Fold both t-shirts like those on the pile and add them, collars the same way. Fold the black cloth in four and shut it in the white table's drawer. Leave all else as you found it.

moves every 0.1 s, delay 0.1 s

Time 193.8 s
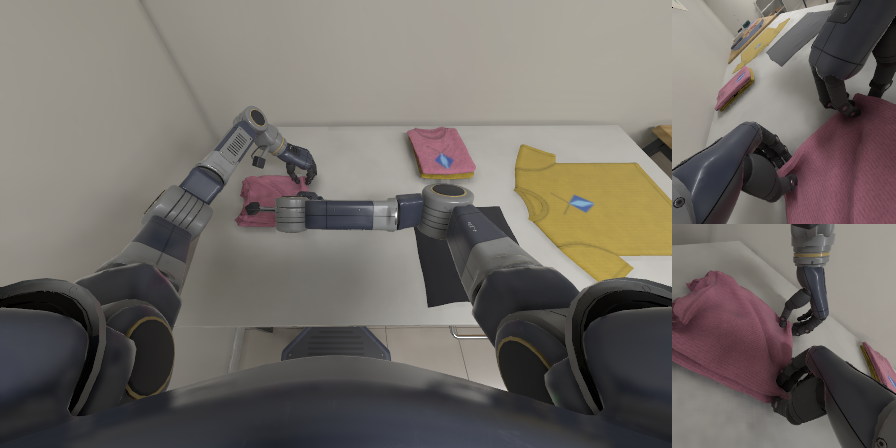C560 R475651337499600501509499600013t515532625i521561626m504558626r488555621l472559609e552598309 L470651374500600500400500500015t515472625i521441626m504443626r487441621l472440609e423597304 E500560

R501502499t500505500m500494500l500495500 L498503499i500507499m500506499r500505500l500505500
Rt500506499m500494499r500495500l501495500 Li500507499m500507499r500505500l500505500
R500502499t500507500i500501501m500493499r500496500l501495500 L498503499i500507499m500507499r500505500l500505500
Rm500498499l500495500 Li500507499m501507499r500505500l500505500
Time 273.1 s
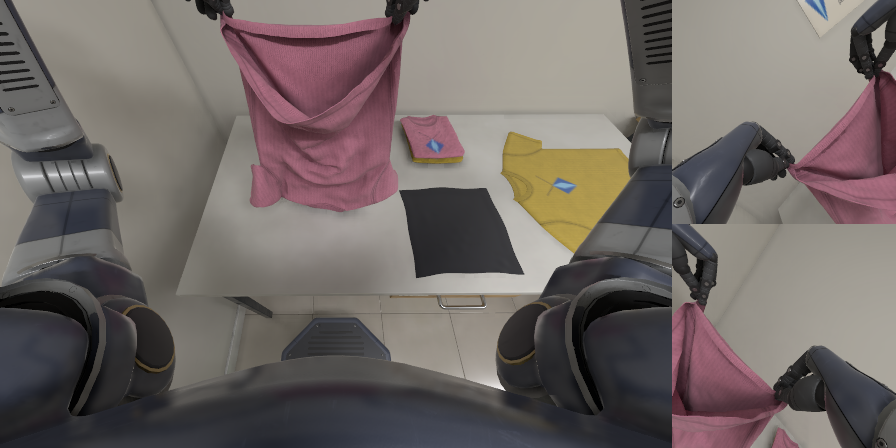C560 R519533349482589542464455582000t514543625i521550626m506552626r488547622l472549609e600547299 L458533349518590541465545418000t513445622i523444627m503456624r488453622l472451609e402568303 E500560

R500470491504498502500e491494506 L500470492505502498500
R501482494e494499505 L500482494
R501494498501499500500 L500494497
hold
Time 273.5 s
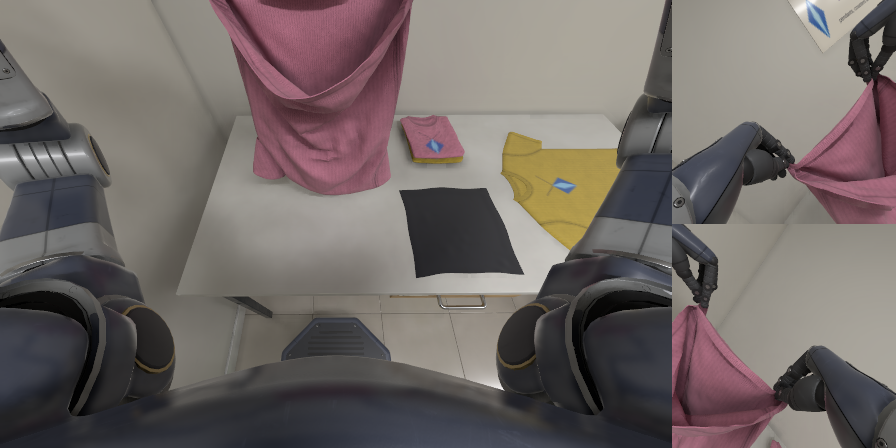C560 R519523347479587545463450579000t514543625i521550625m506552626r488547622l472549609e597545302 L458523347520587545464550421000t513445622i523444627m503456624r488453622l472451609e403560304 E500560

hold
hold
L500499498
hold
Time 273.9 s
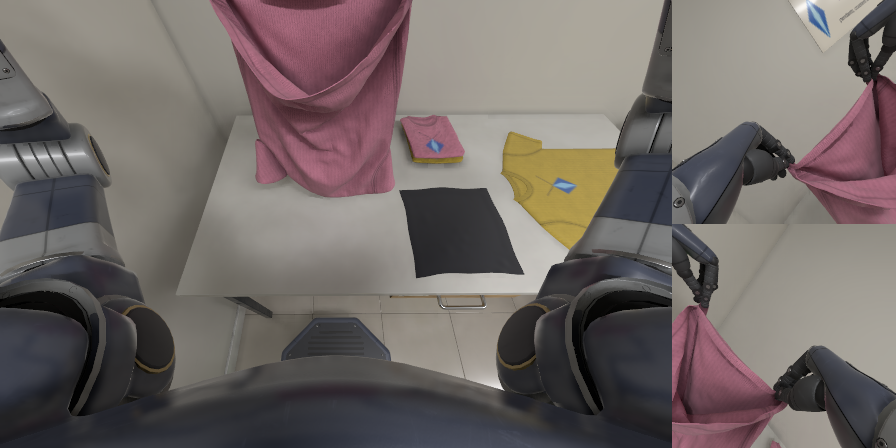C560 R519523347479587545463450579000t514543625i521550625m506552626r488547622l472549609e596546302 L458523347520587545464550421000t513445622i523444627m503456624r488453622l472451609e403560304 E500560

R500499498
hold
hold
hold
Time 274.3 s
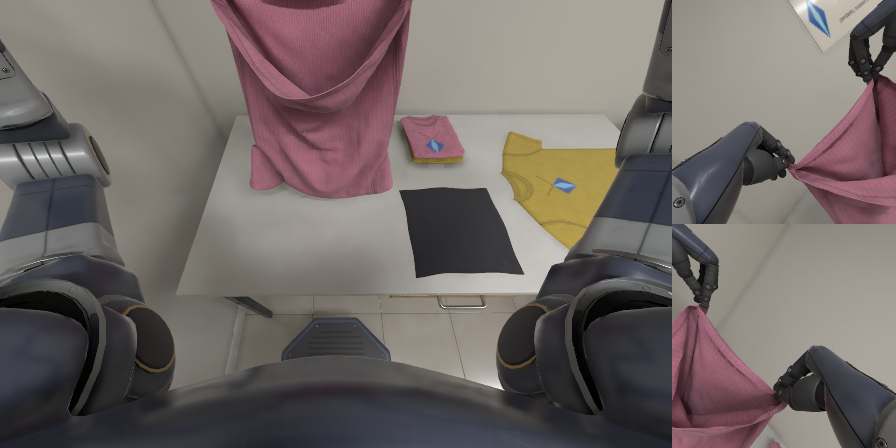C560 R519523347479587545463450579000t514543625i521550625m506552626r488547622l472549609e596546302 L458523347520587545464550421000t513445622i523444627m503456624r488453622l472451609e403560304 E500560

hold
hold
hold
Lt506476485
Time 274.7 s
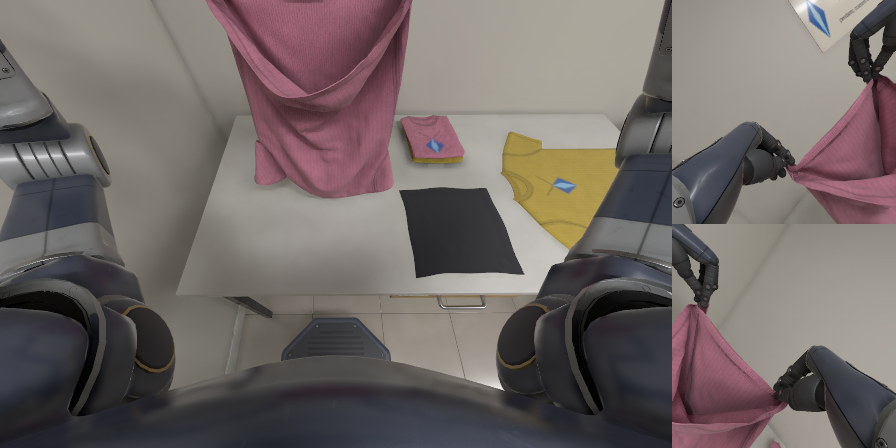C560 R519523347479587545463450579000t514543625i521550625m506552626r488547622l472549609e596546302 L458523347520587545464550421000t513442620i523448626m503456624r488453622l472451609e403560304 E500560

Lt507477486
hold
hold
hold
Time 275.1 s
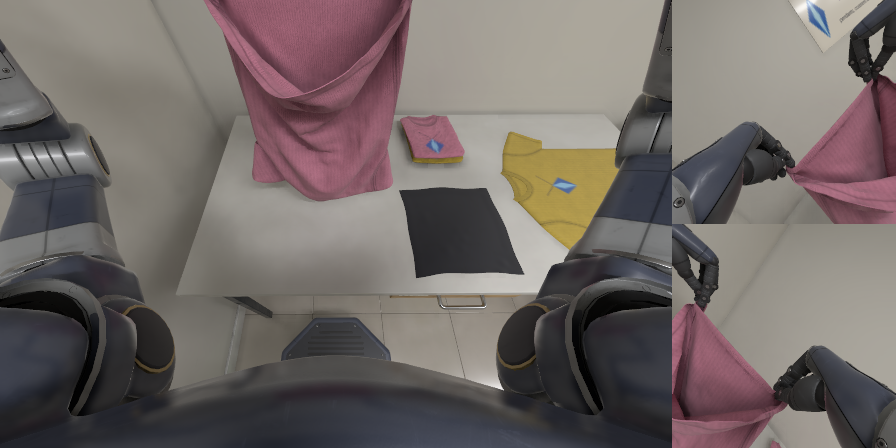C560 R519523347479587545463450579000t514543625i521550625m506552626r488547622l472549609e596546302 L458523347520587545464550421000t513441620i522450625m503455624r488453622l472451609e403560304 E500560

hold
hold
hold
hold
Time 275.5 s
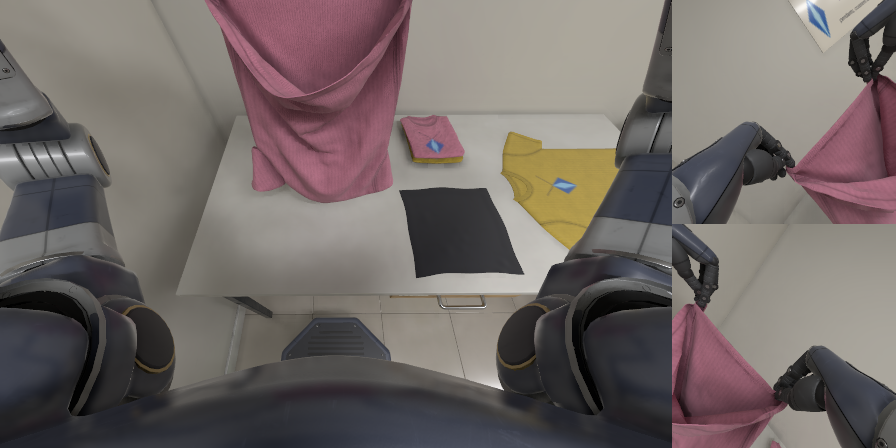C560 R519523347479587545463450579000t514543625i521550625m506552626r488547622l472549609e596546302 L458523347520587545464550421000t513441620i522450625m503455624r488453622l472451609e403560304 E500560

hold
hold
hold
hold
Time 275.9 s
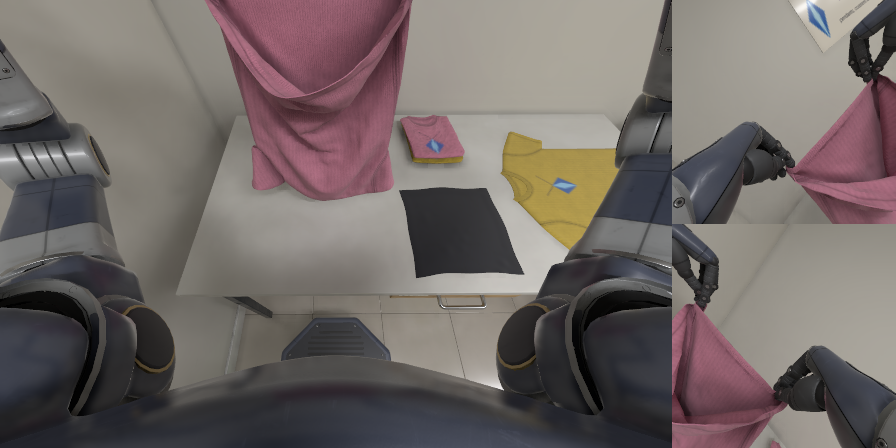C560 R519523347479587545463450579000t514543625i521550625m506552626r488547622l472549609e596546302 L458523347520587545464550421000t513440620i522450625m503455624r488453622l472451609e403560304 E500560

hold
hold
hold
hold
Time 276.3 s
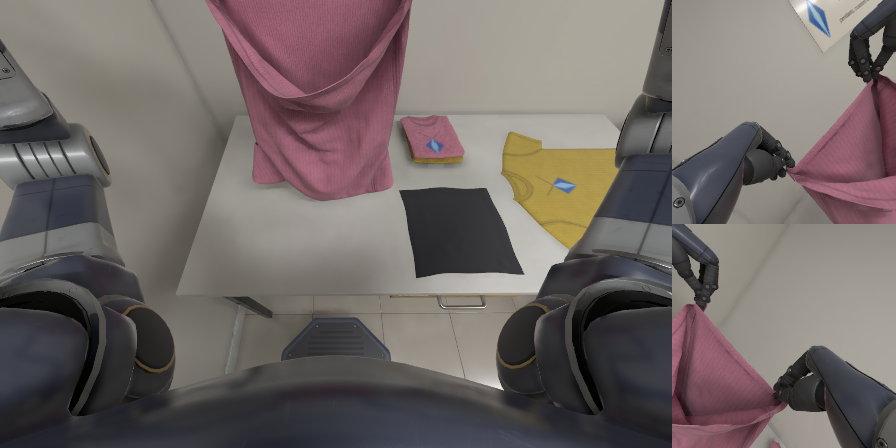C560 R519523347479587545463450579000t514543625i521550625m506552626r488547622l472549609e596546302 L458523347520587545464550421000t513440620i522450625m503456624r488453622l472451609e403560304 E500560

hold
hold
Lt506479487
hold
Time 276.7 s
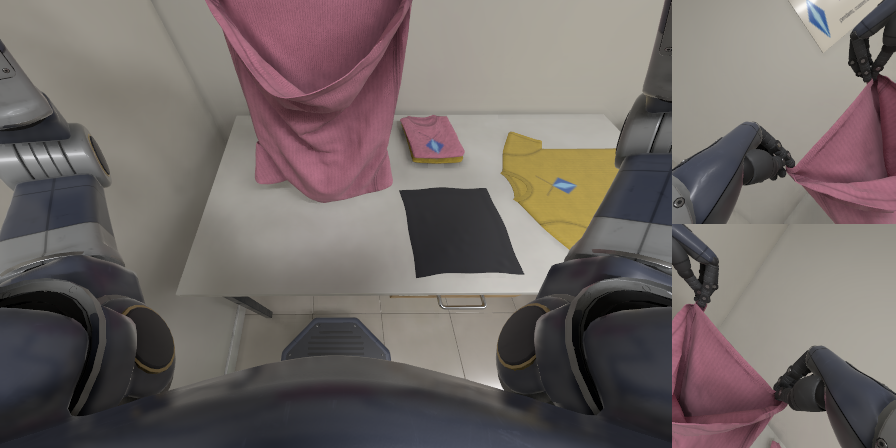C560 R519523347479587545463450579000t514543625i521550625m506552626r488547622l472549609e596546302 L458523347520587545464550421000t513440620i522450625m503456624r488453622l472451609e403560304 E500560

hold
hold
Re492508508
Re484515515
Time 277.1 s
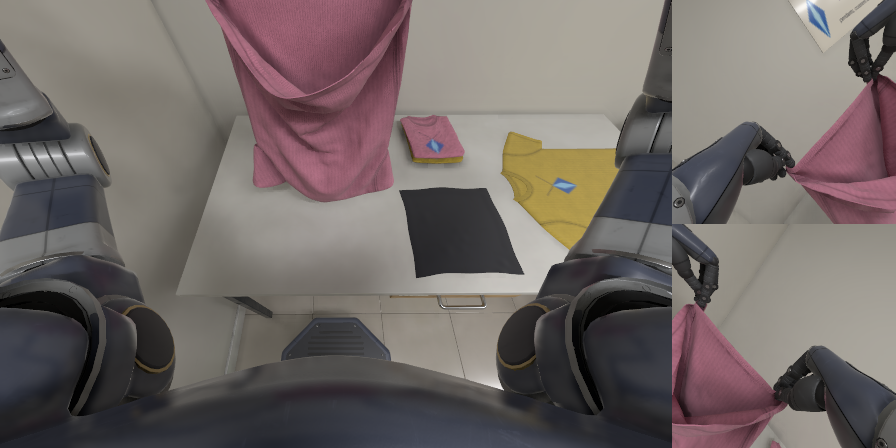C560 R519523347479587545463450578000t514543625i521550625m506552626r488547622l472549609e595547303 L458523347520587545464550421000t513440619i522450625m503456624r488453622l472451609e403561304 E500560

Re486512512
hold
hold
hold
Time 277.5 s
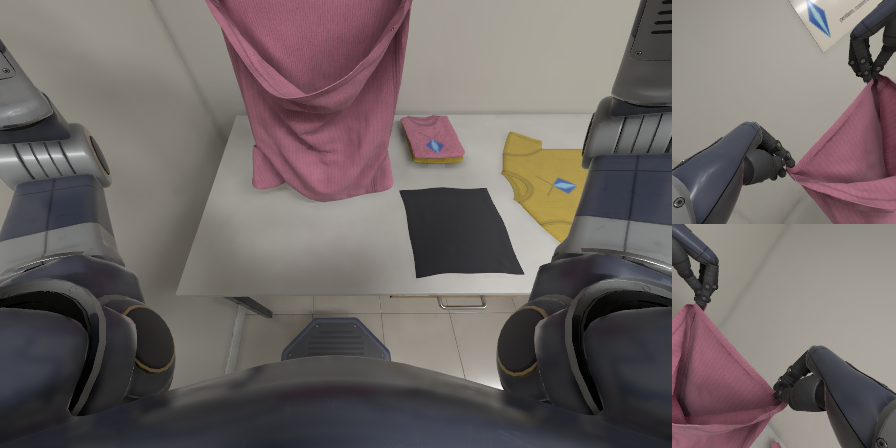C560 R519523347479587545463450579000t514543625i521550625m506552626r488547622l472549609e592550306 L458523347520587545464550421000t513440619i522450625m503456624r488453622l472451609e403560303 E500560

B500498502
B498491510
B495478523
B493464536
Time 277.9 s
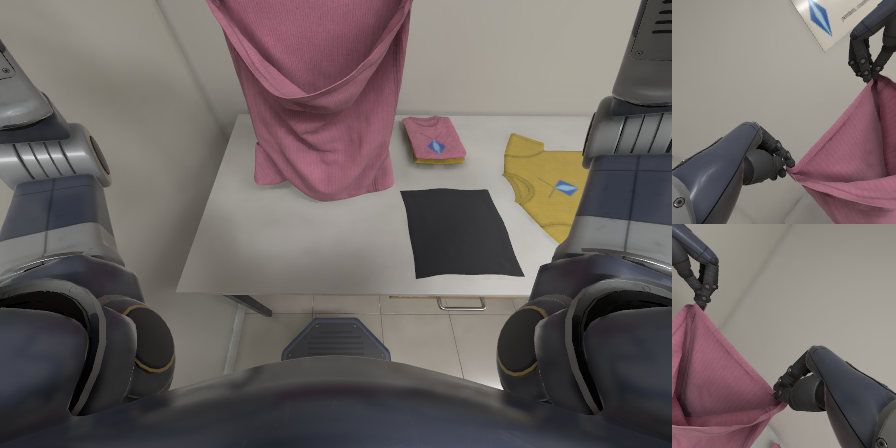C560 R519523347479587545463451579000t514543625i521550625m506552626r488547622l472549609e593550305 L458523347521587545464550421000t513440619i522450625m503456624r488453622l472451609e404560304 E500560

B491453547
B490446556
B489441560
B490441560
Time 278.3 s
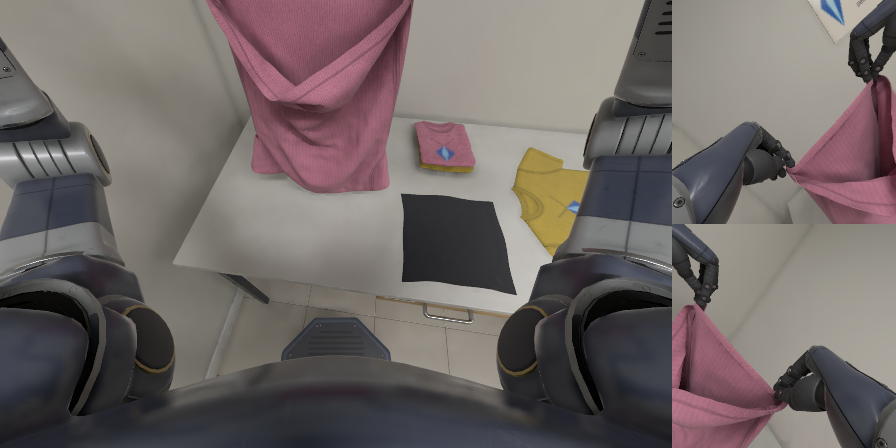C560 R520523347479587545463450578000t514543625i521550625m506552626r488547622l472549609e591550305 L458523347520587545464550421000t513440619i522450625m503456624r488453622l472451609e402560307 E500560

B490445557
B491452551
B493461541
B495473528
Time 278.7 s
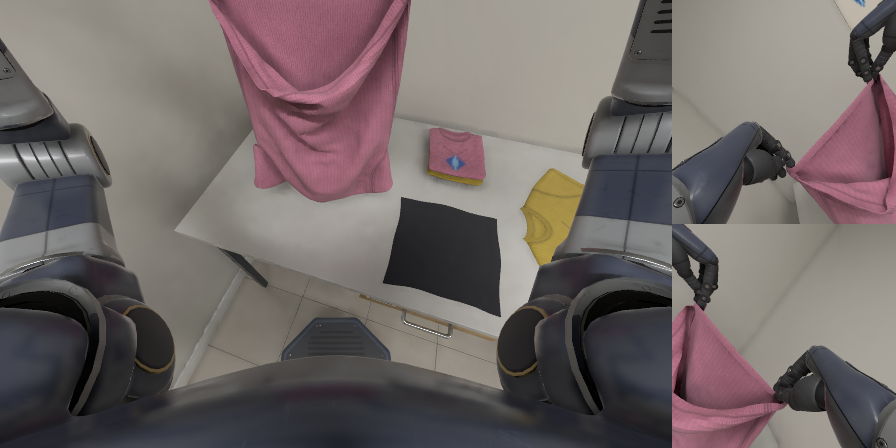C560 R519523347479587545463450579000t513543625i521549625m506552626r488547622l472549609e590550305 L457523347520587545464550421000t513440619i522450625m503456624r488453622l472451609e401561306 E500560

B497487513
hold
hold
hold
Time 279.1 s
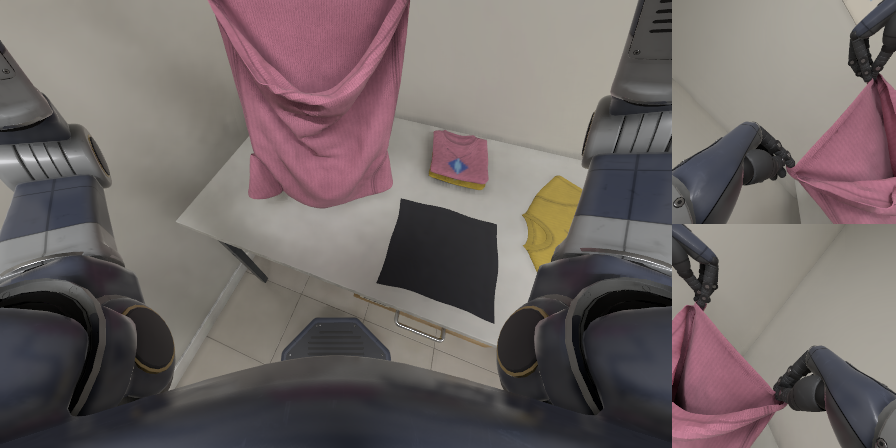C560 R519523347479587545463450579000t513543625i521549625m506552626r488547622l472549609e591550306 L457523347521587545464550421000t513440619i522450625m503456624r488453622l472451609e403561303 E500560

hold
hold
hold
hold
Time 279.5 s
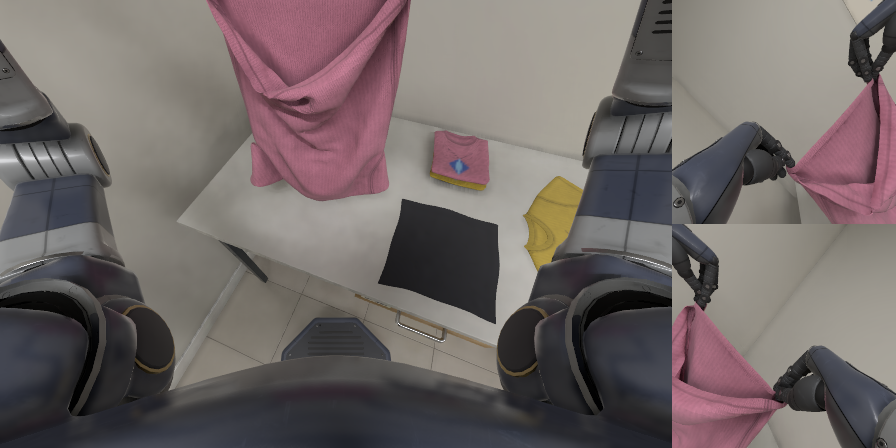C560 R519523347479587545463450579000t513543625i521549625m506552626r488547622l472549609e591550306 L458523347520587545464550421000t513440619i522450625m503456624r488453622l472451609e403560304 E500560

hold
hold
hold
hold
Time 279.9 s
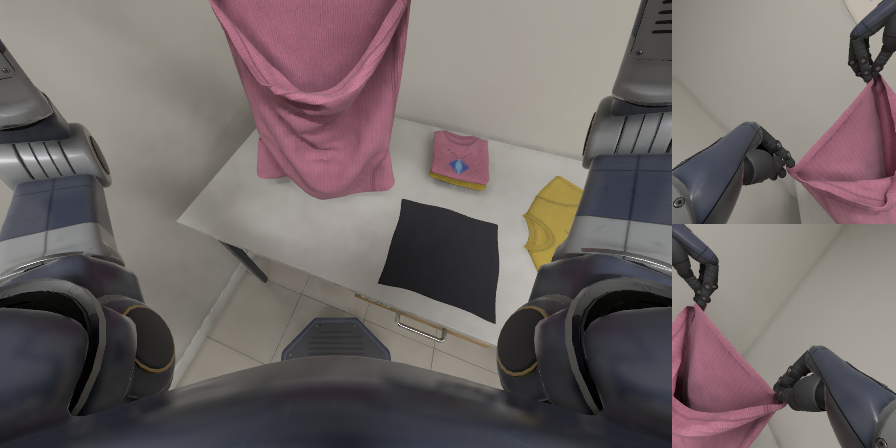C560 R519523347479587545463450579000t513543625i521549625m506552626r488547622l472549609e592550306 L458523347520587545464550421000t513440619i522450625m503456624r488453622l472451609e403560304 E500560

hold
hold
hold
hold
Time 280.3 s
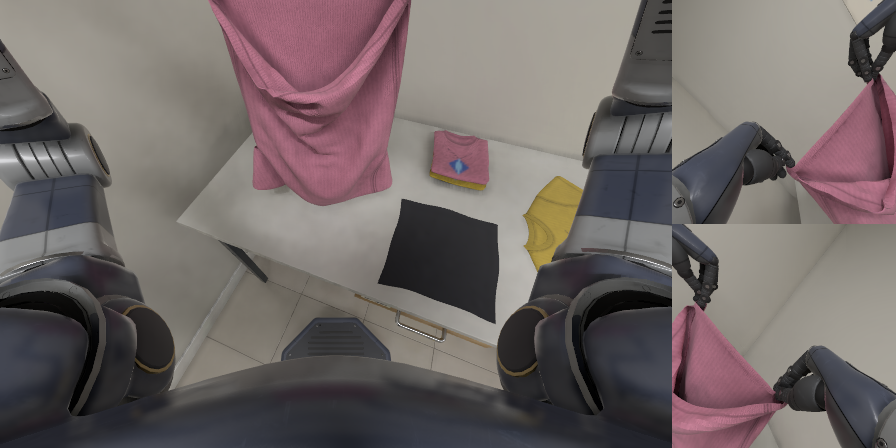C560 R519523347479587545463450579000t513543625i521549625m506552626r488547622l472549609e592550306 L458523347520587545464550421000t513439619i522450625m503457623r488453622l472451609e403560304 E500560

hold
R504500502 L504499496e499497499
R508500507501499500500 L508500494m501504498e497497498
R510500510501499501500 L510500493500501500500t506480488e495494496
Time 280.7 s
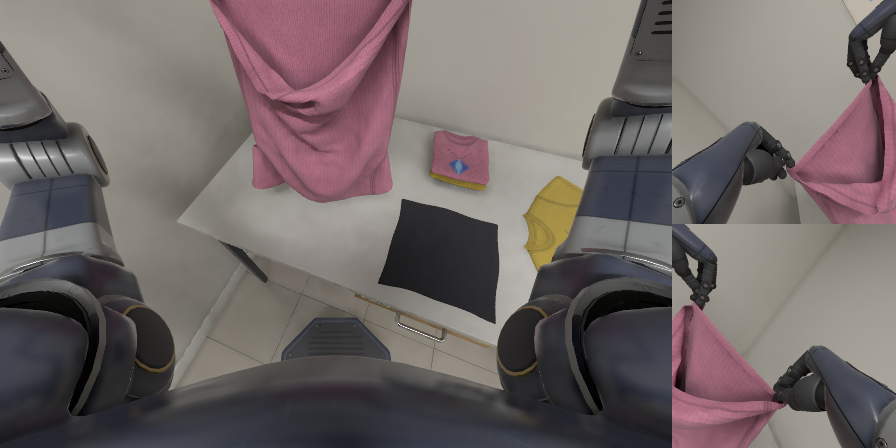C560 R520523348479587545463450578000t513543625i521549625m506552626r488547622l472549609e592550306 L459523346520587545464550421000t513439619i522450625m504459622r488453622l472451609e403560303 E500560

R510500511501499501500 L512500493e498494498
R511500512502499501500 L513499492499501501500e502495502
R511500512502499501500 L514500492e506494504
R512500513502498501500 L516500491499501500500e504495503
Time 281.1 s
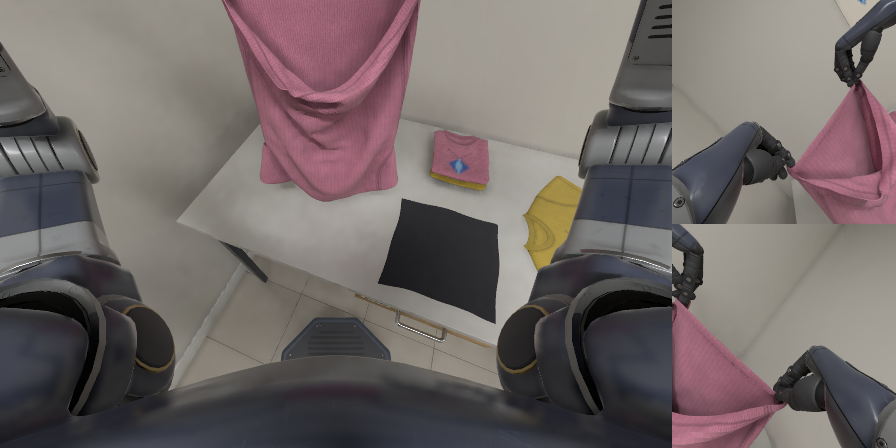C560 R524523354477586546462448577000t513543625i521549625m506552626r488547622l472549609e594554305 L464523343520587544463548421000t514439619i523450625m505459622r488453622l472451609e402557303 E500560

R512501515 L517500491500502500500e501490499
R511501516502499501500 L518500491e498488497
R511500516502498501500 L519500490499501500500e503487500
R511500516502498501500 L521500490
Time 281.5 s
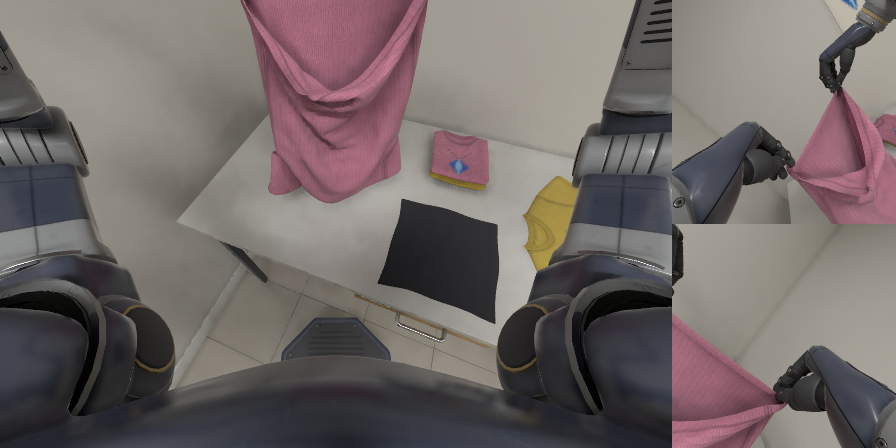C560 R529524361475584548461446575000t513543625i521549625m506552626r488547622l472549609e595558304 L471524340521588543461548421000t514439619i523450625m505459622r488453622l472451609e402553303 E500560

R511501516502498501500 L522500491499501501500
R510501516502498501500 L523500491499502501500
R509501516502499501500 L524500491
R508500515503499501500 L524501491499501500500
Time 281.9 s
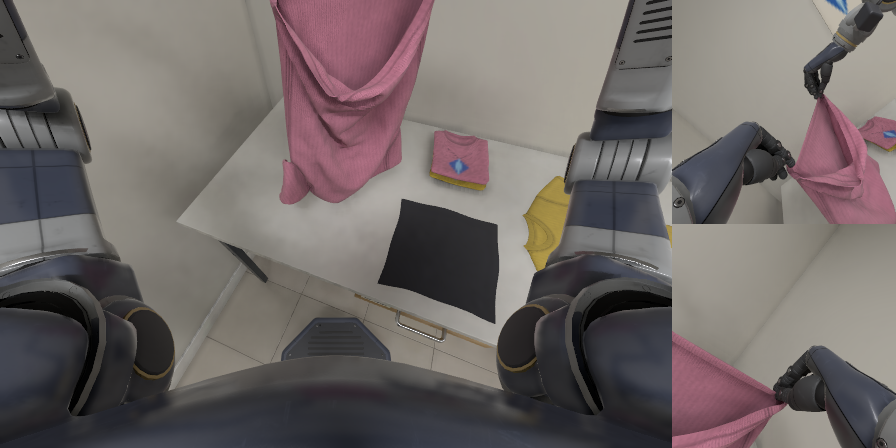C560 R534524370472582549460443572000t513543625i521549625m506552626r488547622l472549609e595563305 L483524336521589541459546421000t514439619i523450625m505459622r488453622l472451609e408547306 E500560

R508500515503498501500 L524500491499502500500
R508500515502498501500 L525500492
R507500514502498501500 L526500493500501500500e515489504
R505501513502498501500 L526500494499501501500
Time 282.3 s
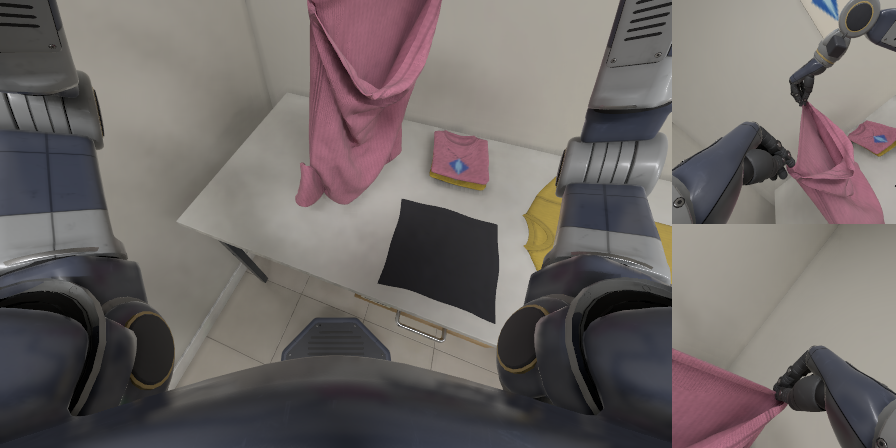C560 R537524377469580551459441569000t513543625i521549625m506552626r488547622l472549609e594565305 L494524333521589540457545421000t514439619i523450625m505459622r488453622l472451609e416542308 E500560

R504500512502499501500 L525500494499502501500
R504500511502499501500 L524500495
R504501510502498501500 L523500496500501500500
R503501509 L522500496499501500500e520498506
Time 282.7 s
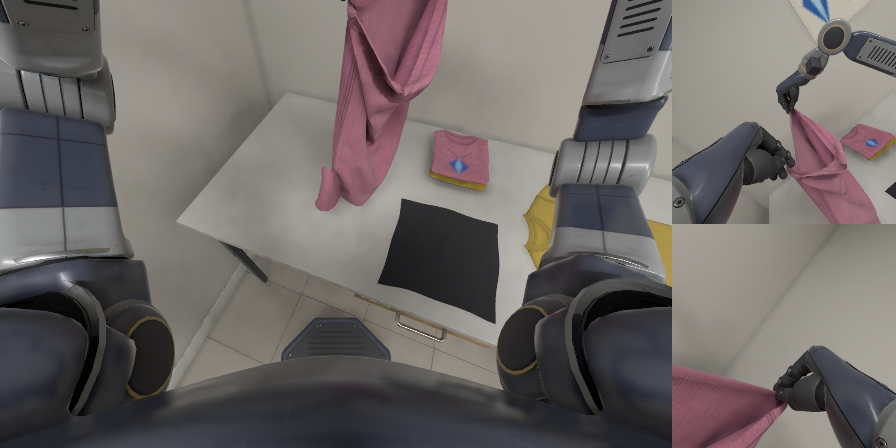C560 R539525383467579552458438566000t513543625i521549625m506552626r488547622l472549609e592566306 L505525332521590538455543422000t514439619i523450625m505459622r488453622l472451609e424538310 E500560

R503500508502499501500 L522500496e520499506
R502499507502499501500 L520500497500501500500
R502500506 L518500497500501500500
R501499505501499500500 L516500497500501500500
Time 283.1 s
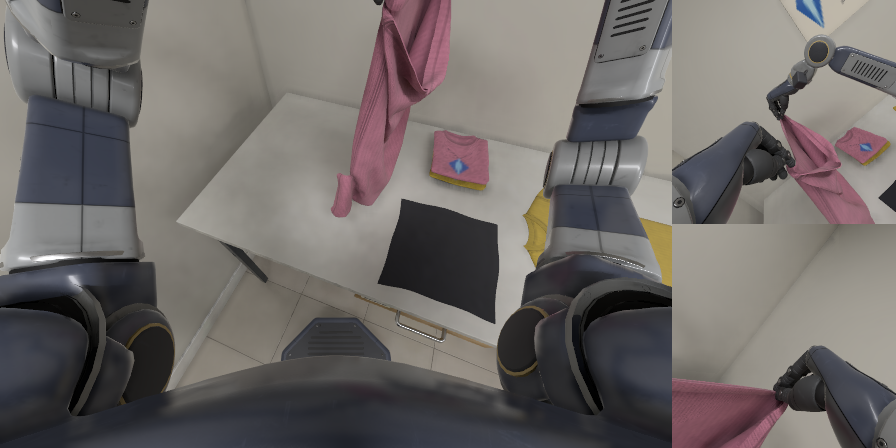C560 R540526387465578553458437565000t513543625i521549625m506552626r488547622l472549609e591567306 L515525331521591537454542422000t514439619i523450626m505459622r488453622l472451609e432536312 E500560

R500499504502499500500 L513500498500501500500
L507499498
hold
hold
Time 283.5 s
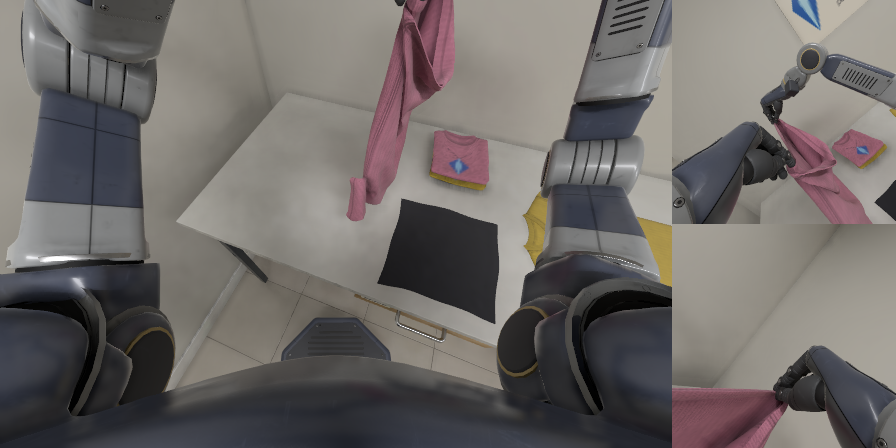C560 R541525388464577553457436564000t513543625i521549625m506552626r488547622l472549609e591567307 L519525331521591536454542422000t514439619i523450626m505459622r488453622l472451609e435536312 E500560

hold
hold
hold
hold
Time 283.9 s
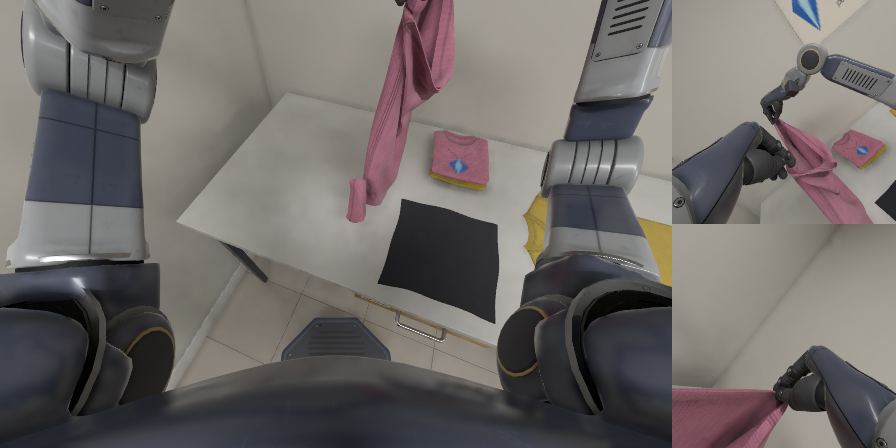C560 R541525388464577553457436564000t513543625i521549625m506552626r488547622l472549609e591567307 L519525331521591537454542422000t514439619i523450626m505459622r488453622l472451609e435536312 E500560

R498499498 L498499498
hold
hold
R499499499
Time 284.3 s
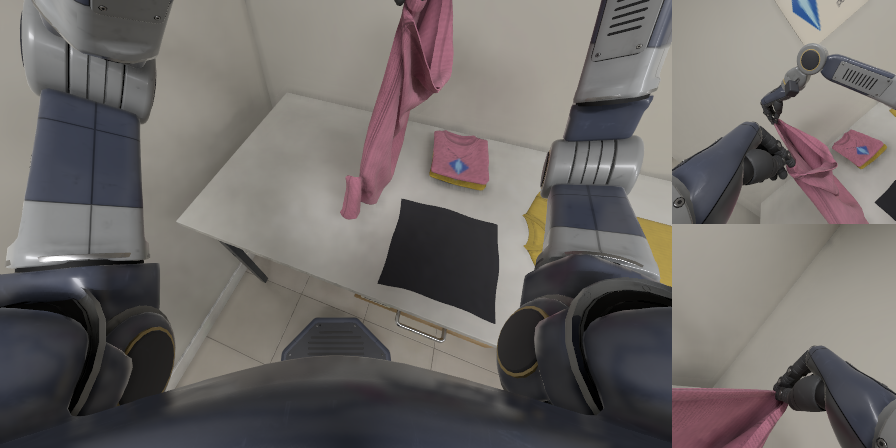C560 R540525388464577553457436564000t513543625i521549625m506552626r488547622l472549609e591567307 L518525331521591537454542422000t514439619i523450626m505459622r488453622l472451609e435536312 E500560

hold
hold
hold
hold
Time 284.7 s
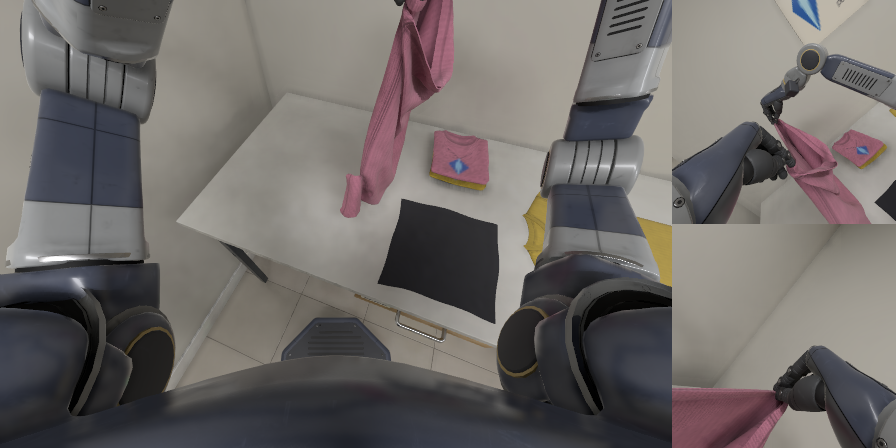C560 R540525388464577553457436564000t513543625i521549625m506552626r488547622l472549609e591567307 L518525331521591537454542422000t514439619i523450626m505459622r488453622l472451609e435536312 E500560

hold
hold
hold
hold
